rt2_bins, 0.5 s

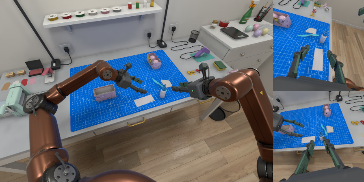R 692 20 994, 43 54 -72, 81 -59 4, 37. L 692 228 887, 50 -54 -68, -73 -68 0, 76. Camera 222 34 1489, 55 27 -79, 44 -90 0

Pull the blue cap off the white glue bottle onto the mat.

0 156 151 101 123 140 120 186 147 89 112 124 125 126 114
